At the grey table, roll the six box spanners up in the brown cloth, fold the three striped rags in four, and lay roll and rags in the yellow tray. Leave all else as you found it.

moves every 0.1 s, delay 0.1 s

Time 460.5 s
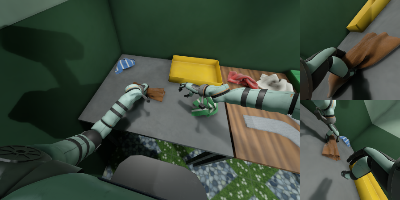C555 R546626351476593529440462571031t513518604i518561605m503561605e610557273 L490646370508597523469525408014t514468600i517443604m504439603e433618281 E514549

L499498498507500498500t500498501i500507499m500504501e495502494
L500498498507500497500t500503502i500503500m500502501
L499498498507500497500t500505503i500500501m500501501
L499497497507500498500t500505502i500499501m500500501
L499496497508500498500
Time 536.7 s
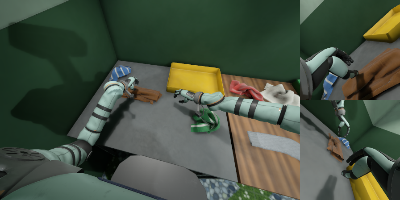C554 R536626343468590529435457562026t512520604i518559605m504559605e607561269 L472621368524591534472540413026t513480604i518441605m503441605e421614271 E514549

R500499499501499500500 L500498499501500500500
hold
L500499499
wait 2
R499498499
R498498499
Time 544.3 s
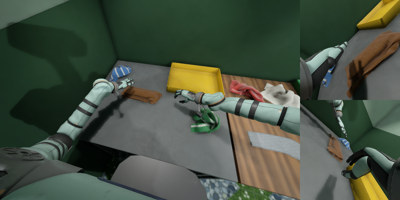C554 R536626343468590530434456561026t512520604i518559605m504559605e608562268 L456629365518597512461519410025t547413562i522380581m504371586e404605275 E514549

L477501499489504508500
L483502500491503506500
L489500500494502503500
L495499499497501502500
hold
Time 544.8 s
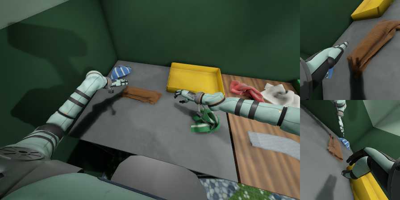C554 R536626343468590530434456561026t512520604i518559605m504559605e608562268 L446629365509600496455500411025t547413562i522380581m504371586e397596282 E514549

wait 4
L501499499
hold
hold
hold
Lt509507504i499504505m500502502
Lt519527517i498513513m500511510
Lt512552532i497521518m500523516
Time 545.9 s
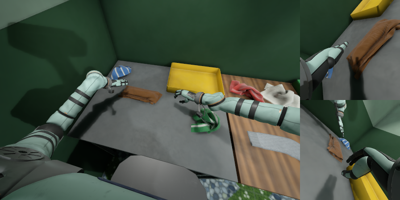C554 R536626343468590530434456561026t512520604i518559605m504559605e608562268 L446630364508600496455500411025t548414563i522380582m504372586e397596282 E514549

Lt485572538i496526517m500531515
Lt451574527m500526510
Lt456551512i499512505m500517504
Lt469529500i500504502m500508502
hold
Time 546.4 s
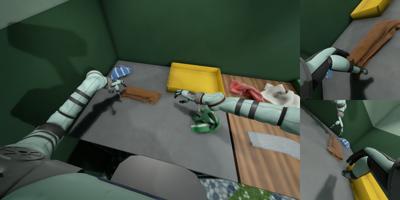C554 R536626343468590530434456561026t512520604i518559605m504559605e608562268 L446630364508600496455500411078t526499606i518409603m504407605e397596282 E514549

Ri500499500m500499500 Lt493500499i500503501m500503500
R498499499499501500500t500503500i500498500 Lt497491501i500513502m500507500
R494498500498503500500t500501500i500499500 L501499499t498485501i500514501m500512500
R488497501497506499500 Lt499487500i500513500m500512500
R482497502496509498500i500501500 L500500499t500490500i500511500m500512500
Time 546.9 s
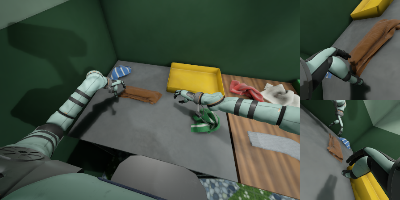C554 R535626344468590529435457563024t513521604i518557605m504558605e607561269 L446630365508600496455500411069t513501605i518421606m504416605e397596282 E514549

R478497503495511497500e481484522 Lt500490500i500512500m500512500
R475497504494513497500e475481525 L500500499t500487500i500512500m500512500
R474497504494514497500 L500500500t500488500i500511500m500512500
R474496503494513497500 L500501500t500496500i500505500m500511500
R474496503494513497500 Lt500496500i500503500m500505500
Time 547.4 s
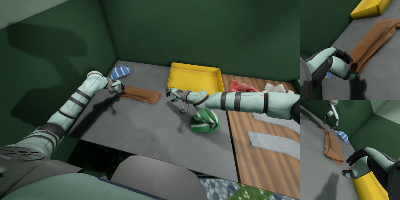C554 R523625346478594525449467580025t513521604i518558605m504558605e596553280 L446631365508600496455500411034t513483605i518439605m504435605e398596282 E514549

R474497503494514496500 L501500498t500499500i500502500m499500500
R474498504493514497500e462490518 L501500499t500492498i500506499m500501499
R473499504493513498500e460492516 L501500499t500499500i500501500m500502500
R472502505494513498500e459498512 L501500499i500499500
R471505506493513499500 L500500499
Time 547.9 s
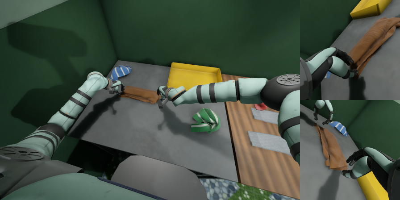C554 R508625349489598517470481594025t513521604i518558605m504558605e577548290 L446632365508600496455500411022t513477604i518444605m504441605e398597282 E514549

R469507506493513500500 L500500499t500501500
R468510507493513501500 L501500499
R469510507493513501500 L501500499
R472509505494511501500 L501500499
R479506504496508501500
